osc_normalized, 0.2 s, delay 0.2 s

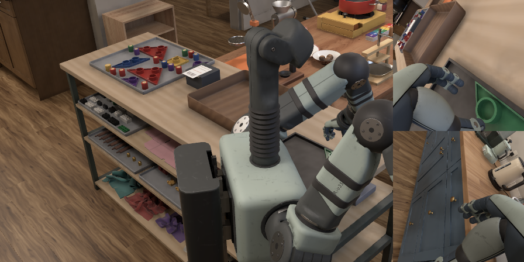R 432 -358 205, 0 0 -100, 100 0 0, 81, tips 13 -10 103, 18 89 104, 3 90 105, -11 90 102. L 396 437 89, 2 2 -100, 35 -93 -1, 52, tips 14 -9 105, 20 -74 105, 5 -73 105, -9 -34 56. Base. Camera -147 -893 1039, 5 85 -53, 99 -11 -9

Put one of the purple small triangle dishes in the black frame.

[0.000, 0.000, 0.000, 0.000, 0.000, 0.000, -1.00, 0.000, 0.000, 0.000, 0.000, 0.000, 0.000, 0.000, 0.000, 0.000, 0.000, 0.000, 0.000, 0.035, 0.098, 0.043, -0.001, 0.001, -0.214, -0.25, 0.000, 0.000, 0.000, 0.000, 0.000, 0.000, 0.000, 0.000, 0.000, 0.000, 0.000, 0.000, 0.000, 0.000, 0.000]
